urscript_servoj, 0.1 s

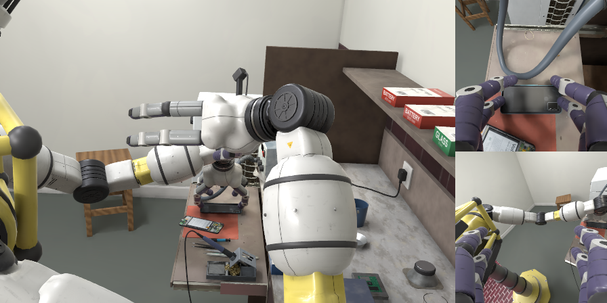R joints 59 37 -21 117 -58 83 -91, 492 -109 568, -20 90 -38, 94 6 -34, 202, tips 29 -117 235, 29 116 235, -29 116 235, -29 -116 235. L joints 53 12 -32 65 4 -101 164, 957 423 50, 27 42 -87, 84 -54 0, 75, tips 29 57 233, 29 -44 233, -29 -80 234, -29 81 234. Torso joints 595. Camera 31 -970 920, 52 77 -37, 84 -55 4
servoj([1.0225, 0.6389, -0.3727, 2.0488, -1.0200, 1.4532, -1.5947]) # right
rq_move(0) # right
set_thumb([0.029, -0.117, 0.235]) # right
set_index([0.029, 0.116, 0.235]) # right
set_middle([-0.029, 0.116, 0.235]) # right
set_ring([-0.029, -0.116, 0.235]) # right
servoj([0.9185, 0.2177, -0.5639, 1.1364, 0.0697, -1.7549, 2.8596]) # left
rq_move(160) # left
set_thumb([0.029, 0.057, 0.233]) # left
set_index([0.029, -0.044, 0.233]) # left
set_middle([-0.029, -0.080, 0.234]) # left
set_ring([-0.029, 0.081, 0.234]) # left
set_torso([0.595])

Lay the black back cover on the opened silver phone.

servoj([0.9076, 0.2294, -0.5596, 1.2095, 0.0782, -1.7985, 2.8351]) # left
set_thumb([0.029, 0.058, 0.233]) # left
set_middle([-0.029, -0.061, 0.234]) # left
set_ring([-0.029, 0.062, 0.234]) # left
